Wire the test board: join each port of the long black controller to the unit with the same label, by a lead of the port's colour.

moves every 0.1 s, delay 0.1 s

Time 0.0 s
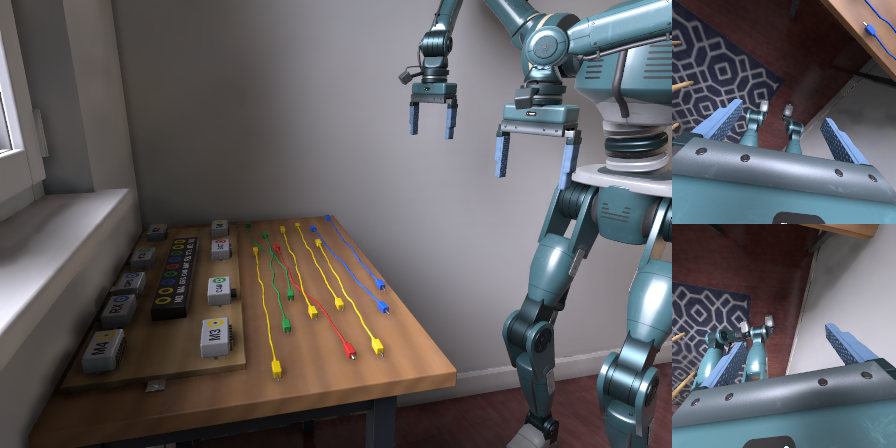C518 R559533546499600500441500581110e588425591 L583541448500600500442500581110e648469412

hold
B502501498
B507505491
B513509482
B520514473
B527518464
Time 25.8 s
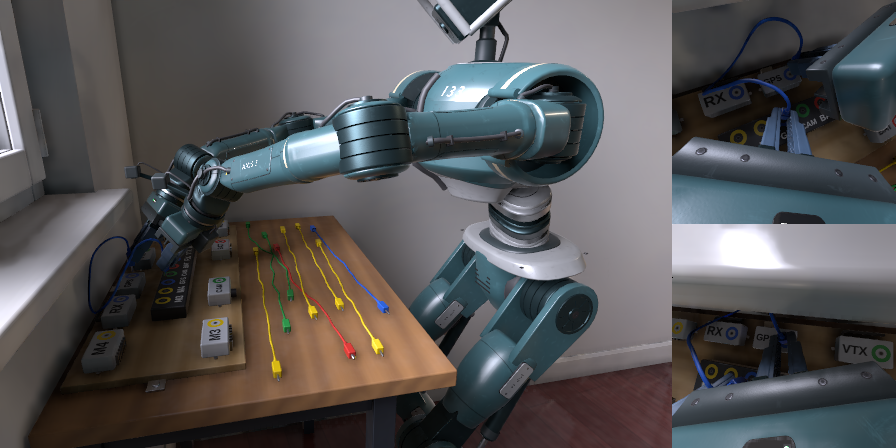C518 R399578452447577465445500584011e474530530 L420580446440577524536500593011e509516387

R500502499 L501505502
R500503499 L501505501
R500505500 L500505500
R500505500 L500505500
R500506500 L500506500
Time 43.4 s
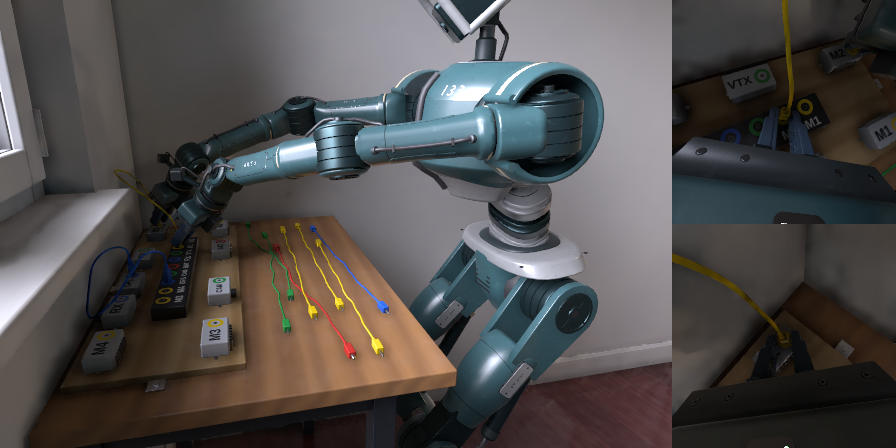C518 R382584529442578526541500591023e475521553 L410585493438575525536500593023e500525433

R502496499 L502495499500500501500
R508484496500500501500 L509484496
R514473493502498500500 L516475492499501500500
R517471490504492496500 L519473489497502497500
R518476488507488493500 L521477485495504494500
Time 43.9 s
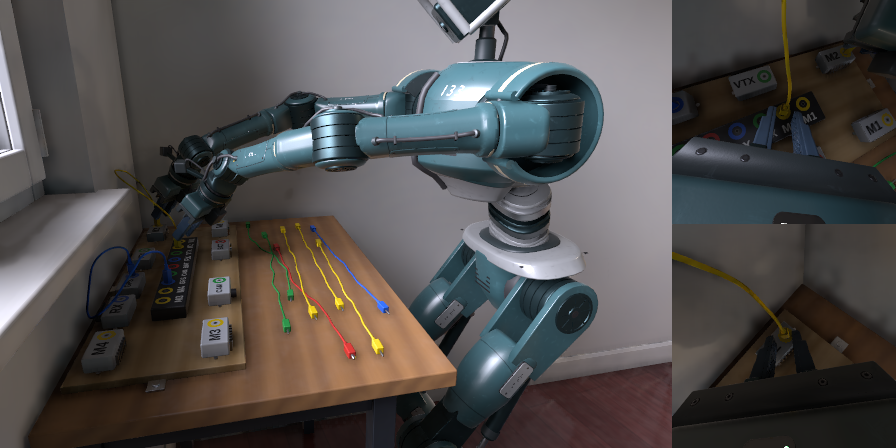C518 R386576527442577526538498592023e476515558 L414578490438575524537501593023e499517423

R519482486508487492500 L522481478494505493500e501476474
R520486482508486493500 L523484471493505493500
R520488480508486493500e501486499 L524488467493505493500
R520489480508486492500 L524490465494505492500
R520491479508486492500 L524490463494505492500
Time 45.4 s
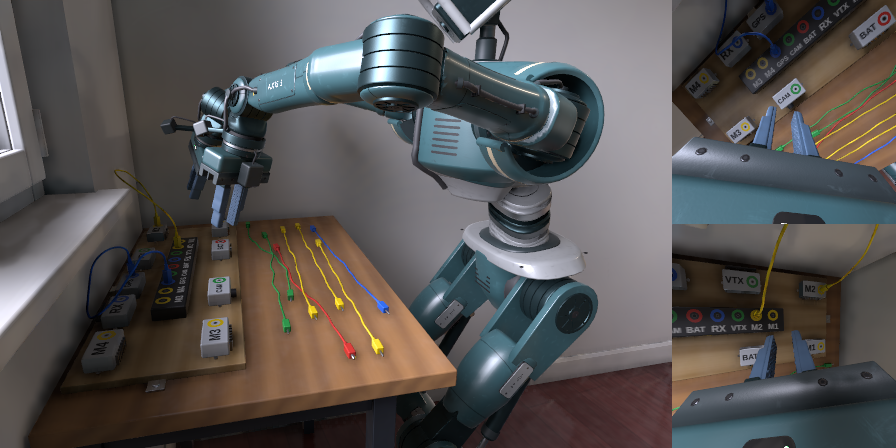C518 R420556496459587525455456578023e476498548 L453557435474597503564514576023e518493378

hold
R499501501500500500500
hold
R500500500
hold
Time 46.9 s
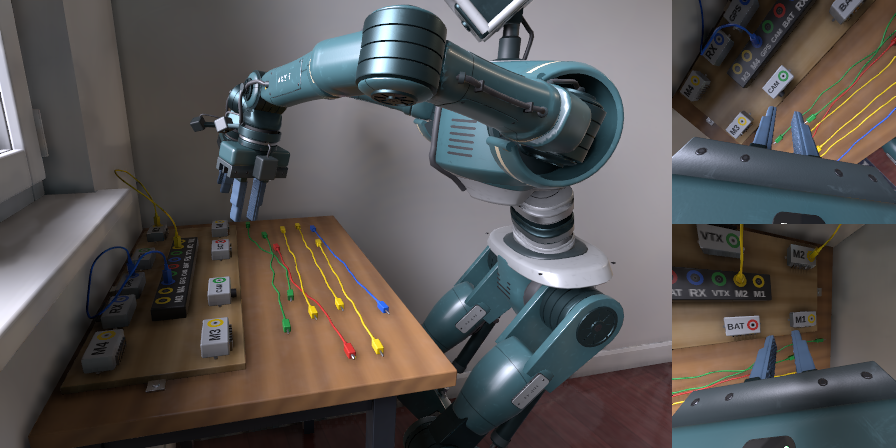C518 R432556507462587530463456582023e494498552 L458556442475597505573515567023e515493379

hold
hold
R504505505503494496500 L504505496497502497500
R509510509506487492500 L508510493493504495500
R511512512508485491500 L509512492492505494500
R511510512508485491500 L510512492492505494500
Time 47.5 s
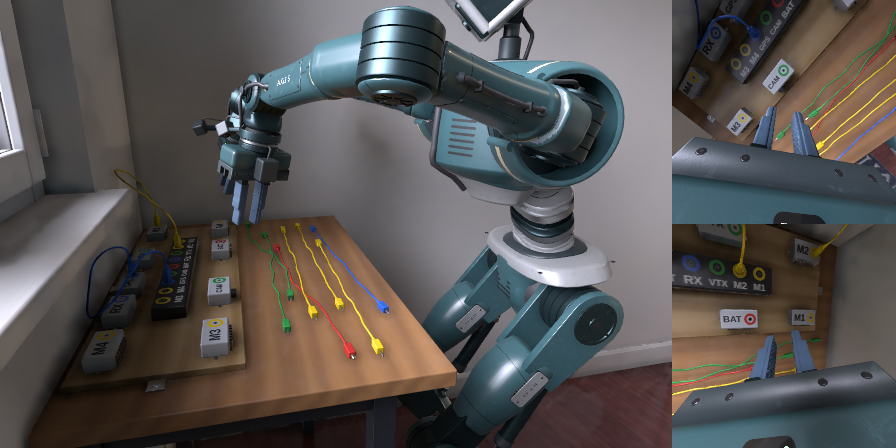C518 R435559510465588531450454574023e494499555 L460559441480598500576516563023e514494380

R511509511508485491500 L510512491492505493500
R511509512508485491500 L510512491492506493500
R512508513508485491500 L509512492492505494500
R512506513508485491500 L509512492492505494500
R512506513507485491500e504496508 L509511491492505494500
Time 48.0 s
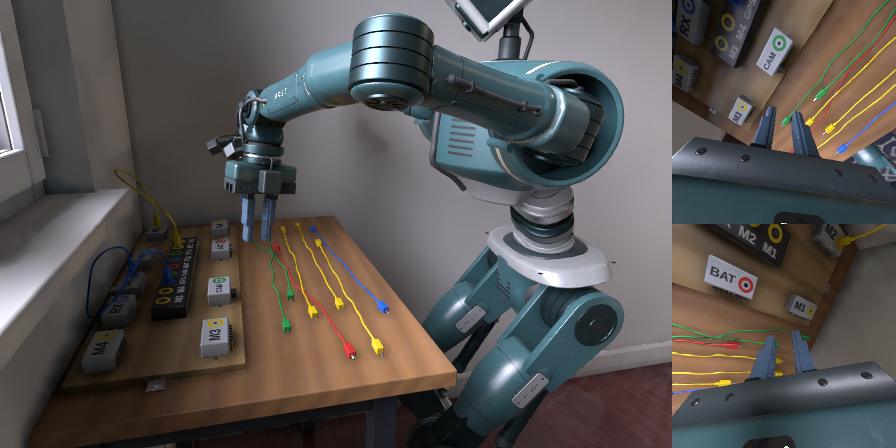C518 R442564517471588536423456546023e496499559 L466566435492599485584515552023e512495383

R511508513507485491500 L509511491492505494500
R510509512508485491500 L510512492492505493500
R510510511508485491500 L509512492492505493500
R509512509508486491500 L509512491492505494500
R509514509508486491500 L510512491492505494500e496500509
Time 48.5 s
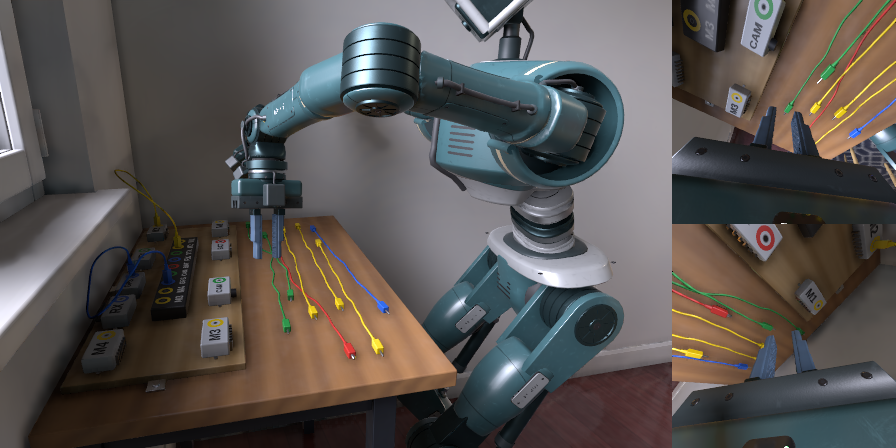C518 R447569523474588540408465519023e497499562 L470572431501596472590512543023e510497387

R508515508508485491500 L510512492492505494500e496501509
R507516508508485491500 L509511492492505494500
R507517507508485491500 L508513492492505494500
R506516505507485491500 L507514494492505494500
R504517504507485491500 L505515496492505493500
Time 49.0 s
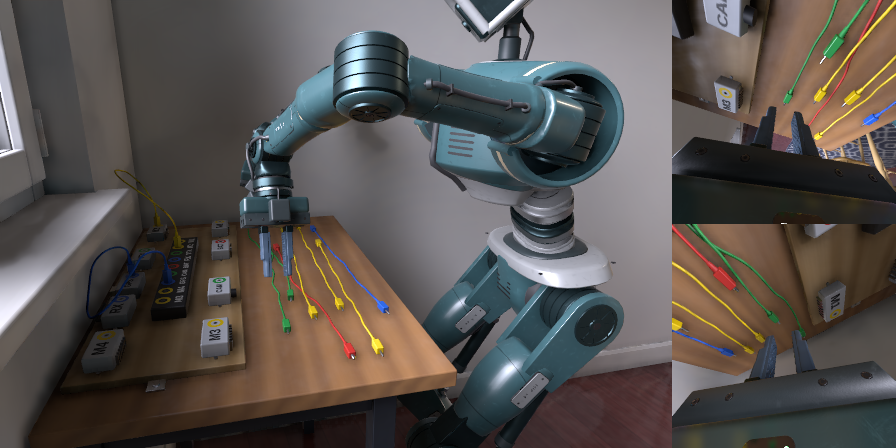C518 R451577527477585547403480488023e496502562 L475579426508590458594507532023e507500392

R503519503508485491500 L503517497492505494500
R501520501508485491500 L502519498492505494500
R500518500507486492500e495506489 L501518500493505494500
R500511500504492495500e497501492 L500511501496503496500
R500504500e499500497 L500504500
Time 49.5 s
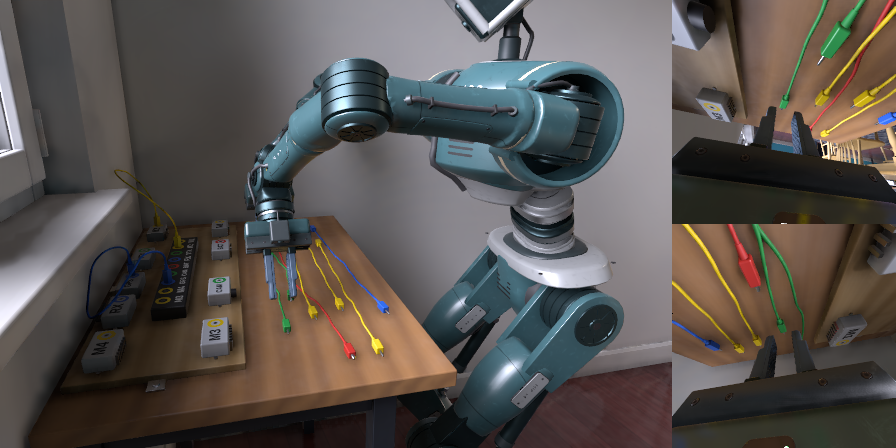C518 R452587528477582553408499461023e494506557 L476588426513582445597500523023e503507400

R501500500500500500500
hold
R499500500501500500500 L500501500499500500500
R498503503505500502500 L501503496495500499500
R498506507509500504500 L502506492491500498500
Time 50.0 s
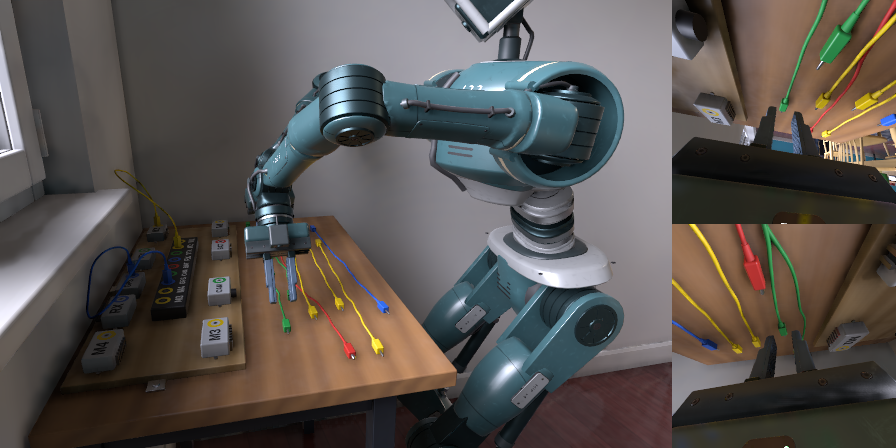C518 R452587528477581554408500460023e493506556 L476588425514581443597500523023e503507401

R498508509510500505500e496512491 L502508491489500498500
R498508509510501505500e497516494 L503509491488500498500
R498508508511501505500e496515489 L503509493489501497500
R498509506510500504500e496512487 L502509494490501497500
R498510505506500502500 L501509494493500499500
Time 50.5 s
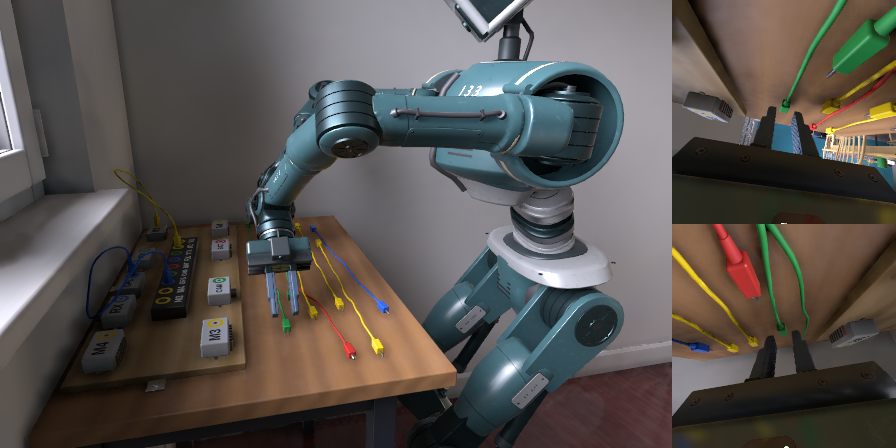C518 R450592533471567568408500461023e491513550 L478593421516567428597500522023e502513409

R499509504 L501509495
R499506503 L501506497
hold
hold
R500501500500500500477 L500502500500500499477
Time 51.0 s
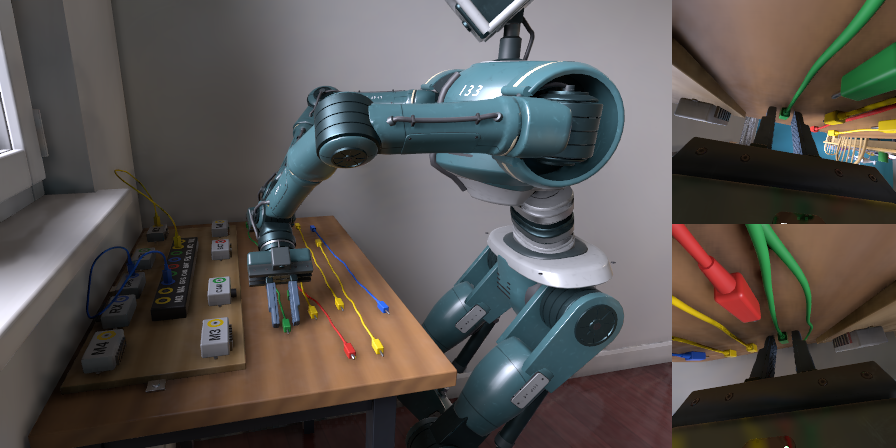C518 R450594534471564571408500461023e491515549 L478595419517564425597501522023e501515410

hold
hold
hold
L500502499
hold
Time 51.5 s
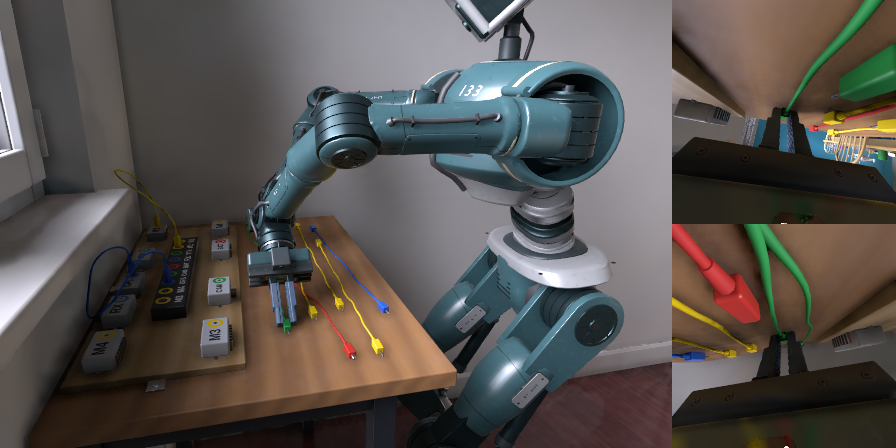C518 R450594534470564571408500461011e491515549 L478595419517563425597500522011e501516410

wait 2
R501488498 L499489502
R502474494499501500500 L498476506502500501500e501480497
R501467492494505502500 L496468509506498504500e502472493
R499469491488508504500 L494468510510495507500
R493471490485510504500 L490469512512494508500
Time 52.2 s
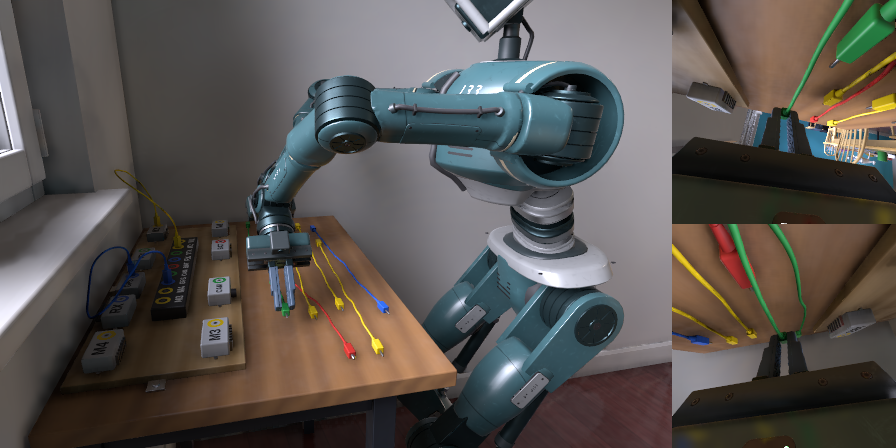C518 R450584532472568568406496466011e492508553 L477585422516569429597503524011e502506407

R489472490485511504500 L487470514513495508500
R486473489485510505500 L484470516513495508500
R485474488485510505500 L482470517512494508500
R484474488485510505500 L481471517512494509500
R483475488485510504500 L480473518513495509500e505485496
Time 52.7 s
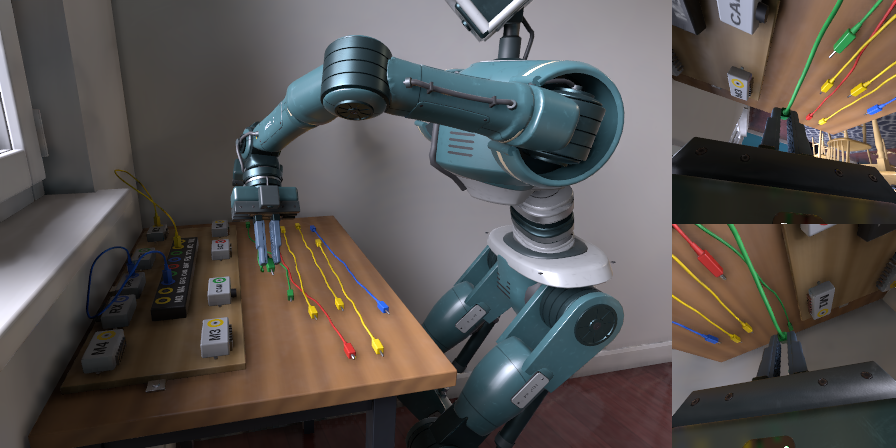C518 R444569525477583551403481488011e495502558 L469569430511585449593510536011e505496401

R482476487485510504500 L480477518513495509500e503488499
R482480486485511505500 L478480520512495509500
R480486484485511505500 L476486522512495508500
R477492483485510505500e497500492 L474492523513495508500
R475498482485510505500 L472497525513494509500
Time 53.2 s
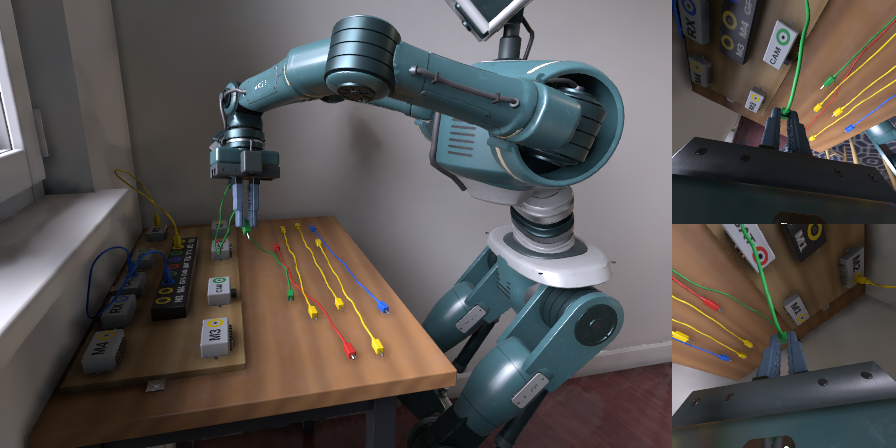C518 R432558517477593528405472516011e494501557 L456558443499596473586514549011e506494402

R474500480485510505500 L471499526512494509500
R474501480485510505500 L471500526512495509500
R474501480485510505500 L471501526513495509500e496506512
R474501480485510505500 L472501526513495509500
R474502480485510505500 L472502526512495509500
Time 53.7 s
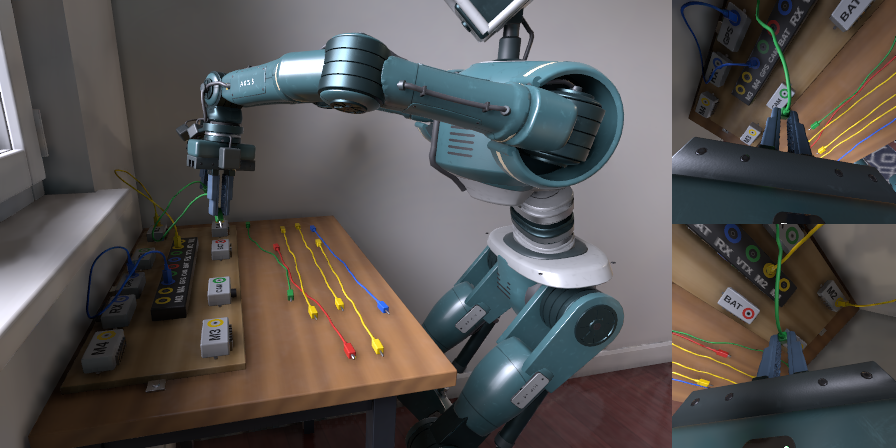C518 R418558506472596506413472542011e492505550 L440558457486599496578514561011e503498409

R474504480485510505500 L471504526512495509500
R474505480485510505500 L472506526513495509500
R475507480485510505500 L472508525513495509500
R475508481485510505500 L472509524512494509500
R476510482485511505500 L474511524512494509500
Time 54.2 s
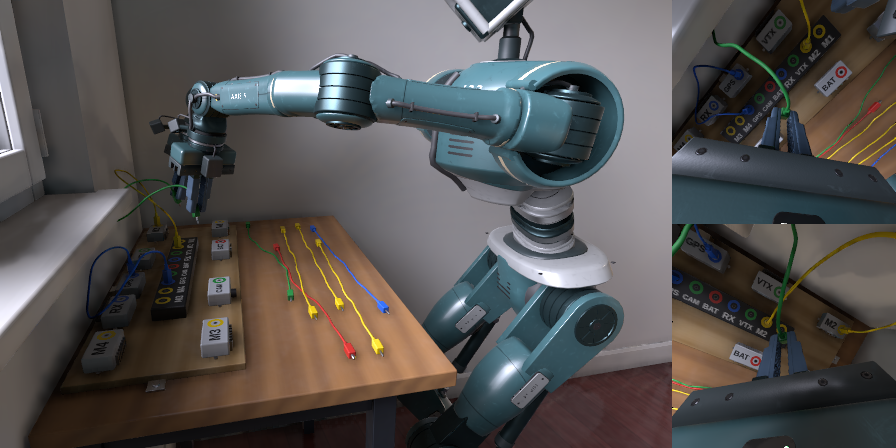C518 R404561495463591485426480564011e489513541 L425561471470594516569510572011e502506417

R477512483485511505500 L476513523512495509500
R480514485485510505500 L478515519513495510500
R484517488485510505500 L482518516513495510500
R488520491485510505500e501515505 L486521511512495509500e501515494
R491522494486510505500 L490523508511495508500
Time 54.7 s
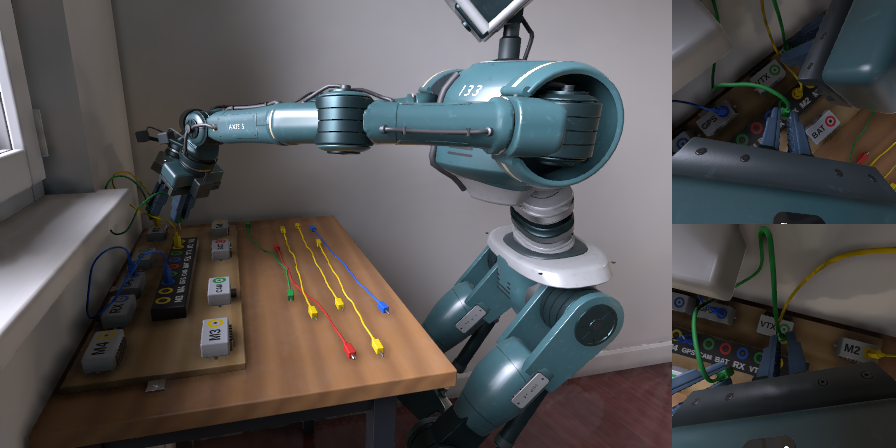C518 R394568488452582470439493579011e489521536 L415569481454583532561503579011e501516419

R493524496491506503500 L493524505507497505500
R495524496 L495523504503499502500
R497515497 L497514502
L500505501
hold
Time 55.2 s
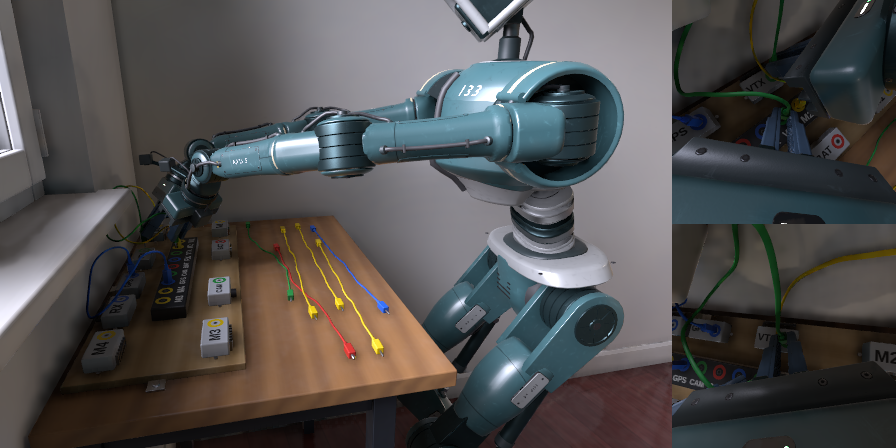C518 R391578486446577465445500584011e490527534 L412579483448577538558500581011e501522420

hold
hold
R500500500
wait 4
L500501500
R499501500 L500504500
R499502499 L500506500
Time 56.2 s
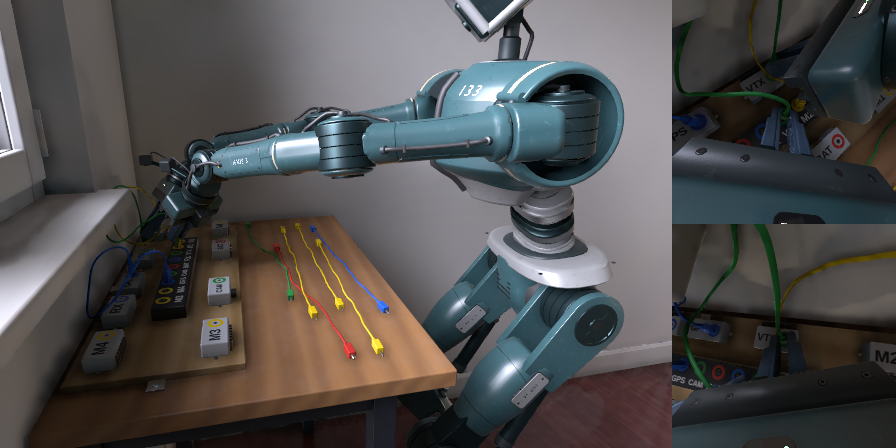C518 R391578486446577465445500584011e490527533 L412579483448577537558500581011e502523421

R500503499 L499506500
R500503500 L500505500
R500505500 L500505501
R500506500 L500505500
R500506500 L500506500
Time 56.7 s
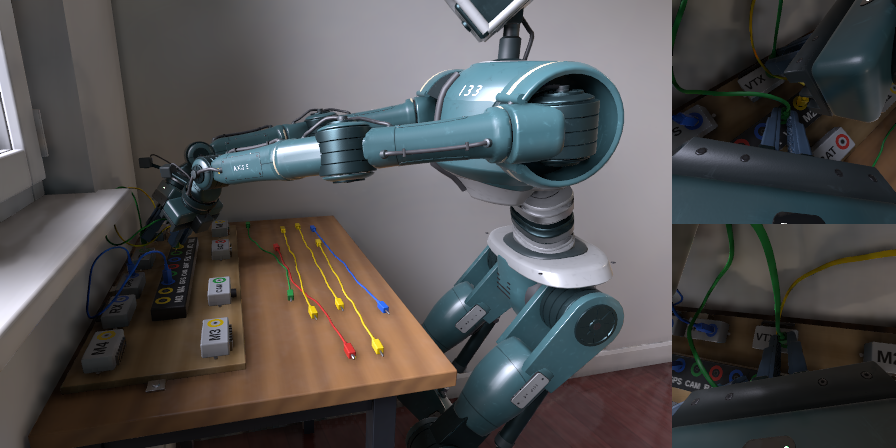C518 R391579486446577465445500584011e490528532 L412582483448577538558500581011e502525422

R501508500 L500507499
R501508500 L500508499
R501509501 L501510499499500499500
R502509501501500498500 L501509499
R502511501 L501511499498500498500
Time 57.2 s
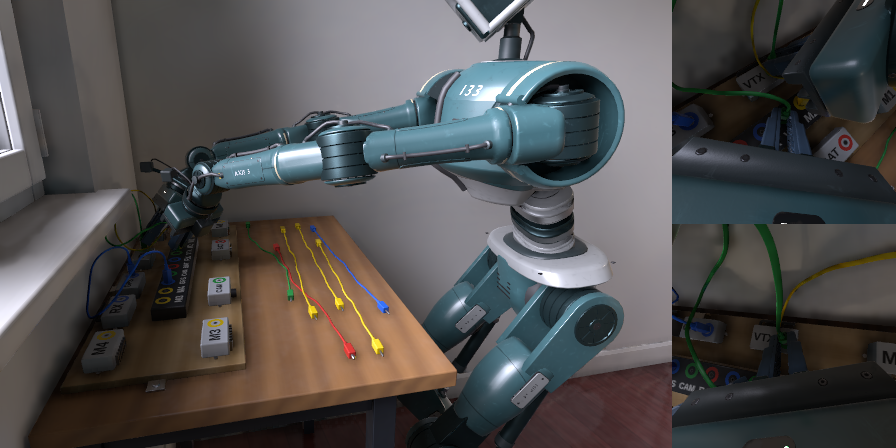C518 R391581486445576464445500584011e490530531 L412583483447576538558500581011e502526422

R502513501502500497500 L502513499498500497500
R503513501502500496500 L502515498498500496500
R503514502502500496500 L503517498498500496500
R504517502502500496500 L503518498497500496500
R504519503502500495500 L504518498
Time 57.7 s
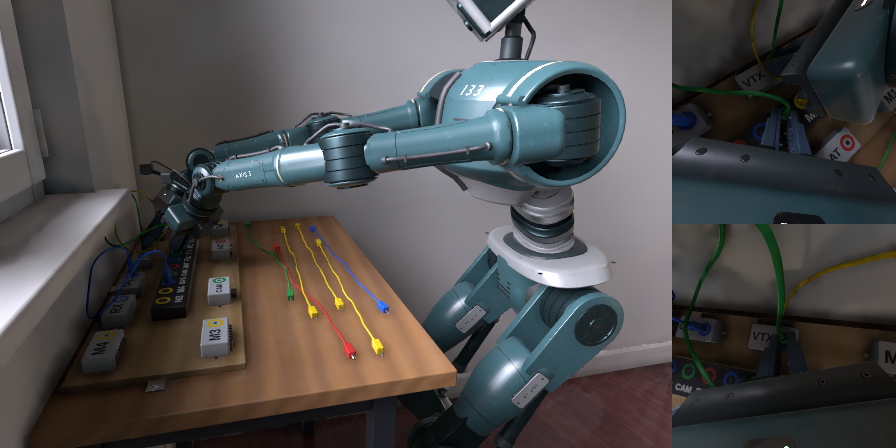C518 R391582486446576465445499584011e490530529 L412585483448577537558500581011e502527424

R505522503503500494500 L504520498497500495500
R505524503 L504523497
R505527503503500494500 L505525497496500494500
R497505500500500499500 L497504500500500499500
hold
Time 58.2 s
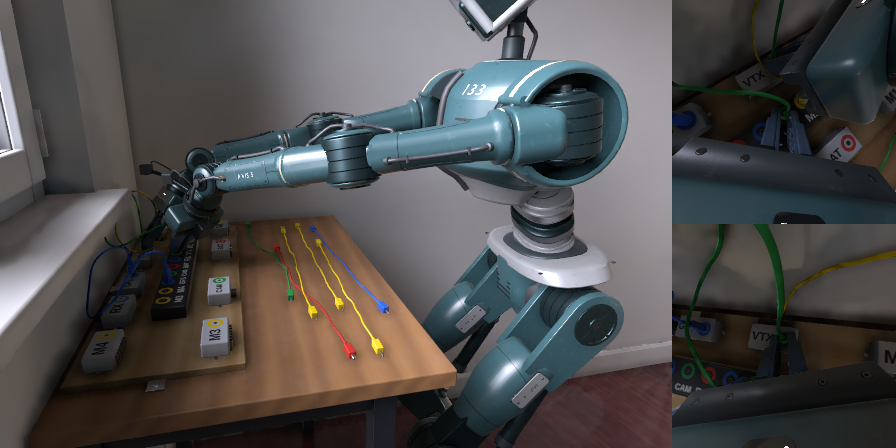C518 R391583486446577466445499584011e491530526 L412585483447577537558500582011e502528424

R497504500
hold
hold
hold
R497502500 L497502500
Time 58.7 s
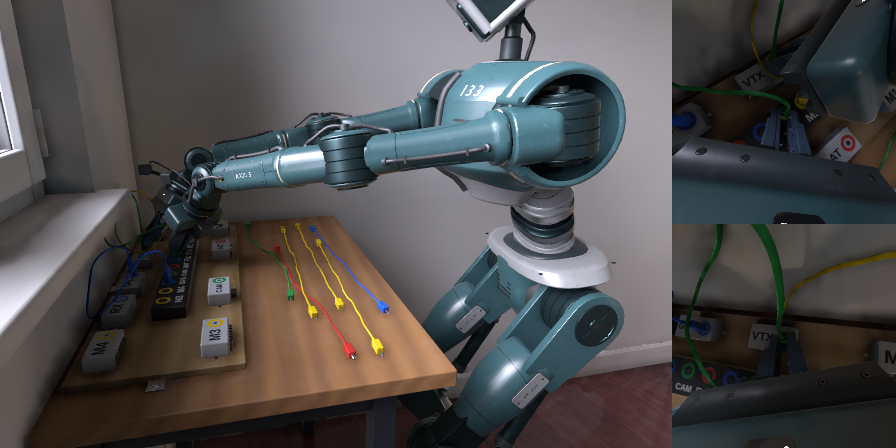C518 R391583486447578466445500584011e490530527 L412585483448577537558500581011e502528424

R497500500 L497500500
R497499500 L497499500
hold
hold
R499501500500500500500 L500501500500500500500
hold
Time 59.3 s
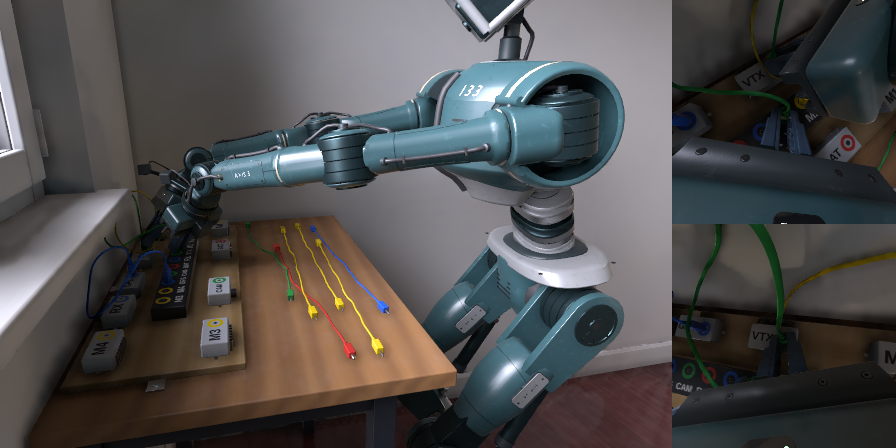C518 R391583486448578466445500584011e490530527 L412585483449578537558499581011e502527424

hold
hold
R500500500500500500500
hold
hold
hold
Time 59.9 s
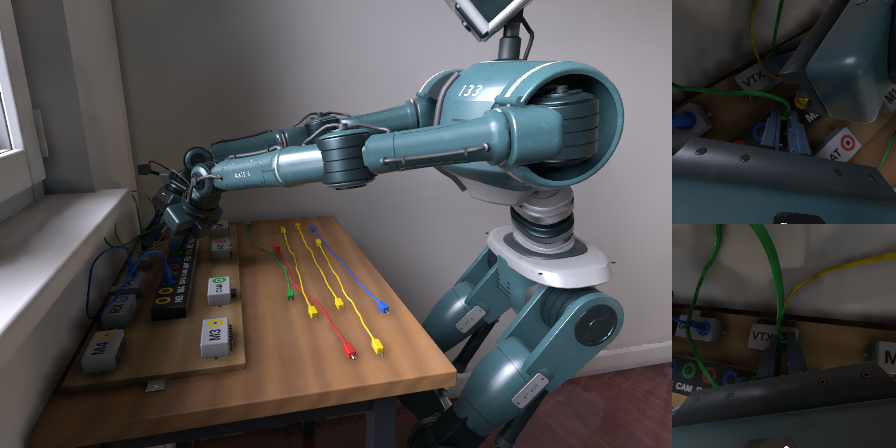C518 R391583486448578466445500584011e490530528 L412585483449578537558499581011e502527424

R500500500500500500512 L500500500500500500512
hold
hold
hold
R500498501 L500498499
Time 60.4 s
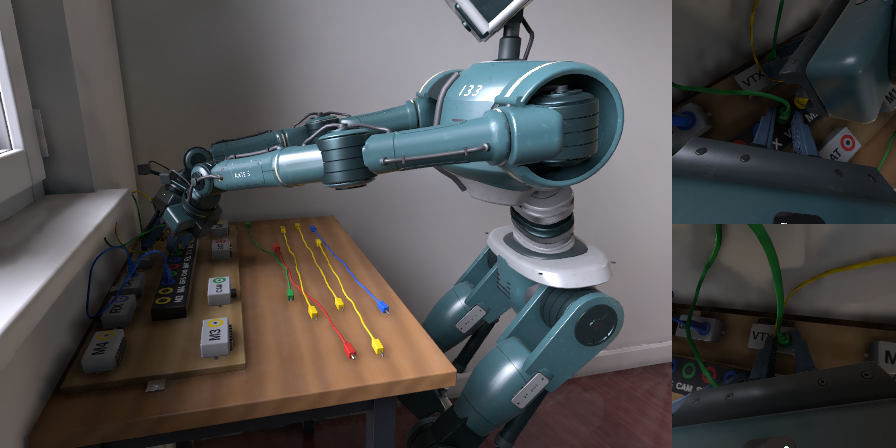C518 R391583486448578466445500584023e490530528 L412585483449578537558499581023e502527424

R503490503500500502500 L503490497500500501500
R507482506 L508483494
R510478508501499500500 L512479491499500499500
R513477507506494499500 L516478488496501495500
R516478505510489499500 L520478485494501493500
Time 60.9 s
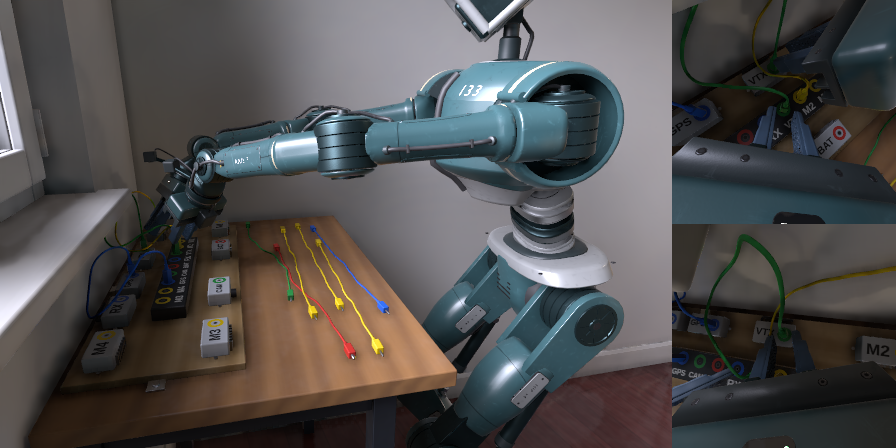C518 R396573489449580468440494580023e490525541 L418575479452581534559501581023e501519413

R517482501512487498500 L525482482493502492500
R517487497513487498500 L529487479492502491500e504477477
R516491493513487498500 L532491477492502490500e505477478
R516493492513487498500 L534492476492502490500
R517495491513487498500 L535494475492502490500
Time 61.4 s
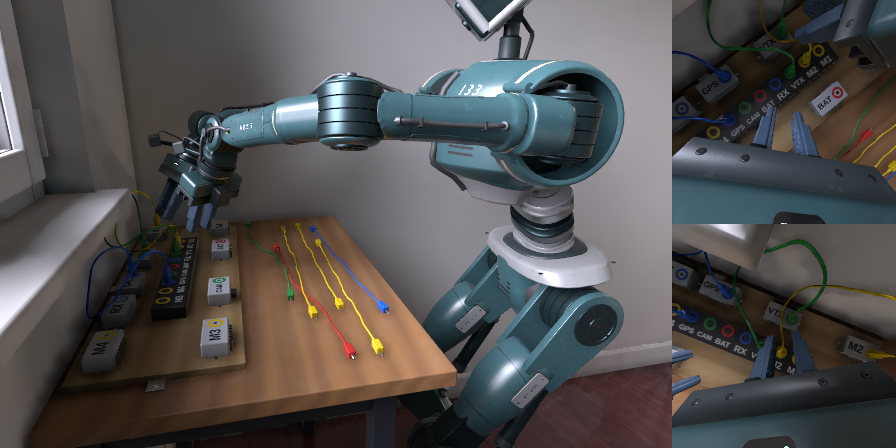C518 R404567487458587476424481563023e490518542 L432569468465590524561503579023e503508401

R517493490513487498500 L535493474492502491500
R517494491513487498500 L535494475492502491500
R516494491513487498500e500486489 L534494475493502490500
R516494491513487498500 L534494475493502490500
R517493491512487498500 L535493475492502490500
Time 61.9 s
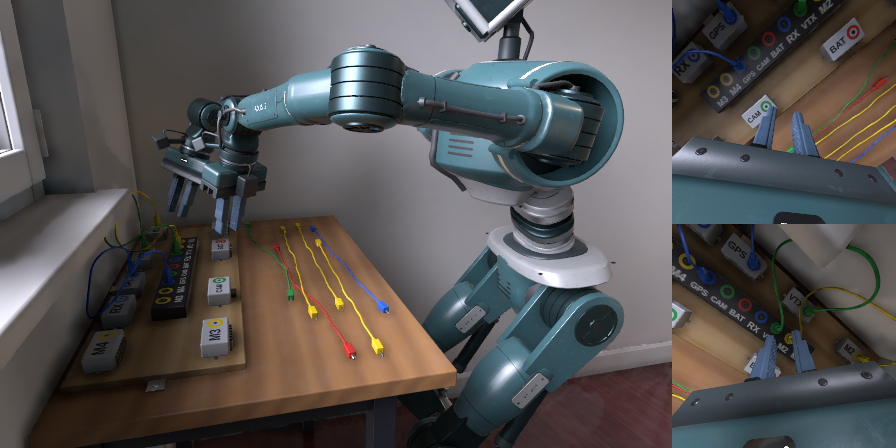C518 R414564482466593491410471533023e489511537 L453565452482598510565504576023e508501389

R517494491512487498500 L535493475492502490500e510486485
R516494491513488498500 L535493475492502491500
R517494490513487498500 L535493475492502491500
R517494491513487498500 L535494475492502490500
R517494492513487498500 L534494475492502490500
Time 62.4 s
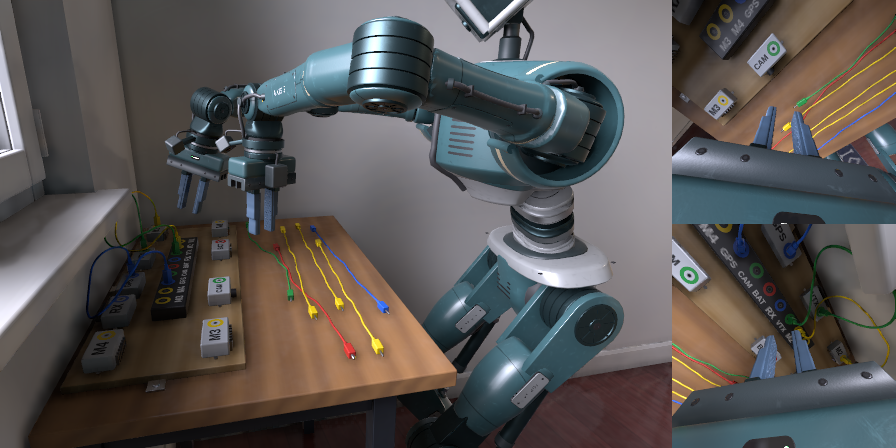C518 R423560477470595506405469503023e489507531 L472561438499600495569505573023e514495380

R516494491513488498500 L534493475492502490500
R517493491513488498500 L535493475492501491500e512489488
R517494491513487498500 L535493475492501491500
R517493492512487498500 L535493475492502491500
R514495492511489498500 L530494478493502491500
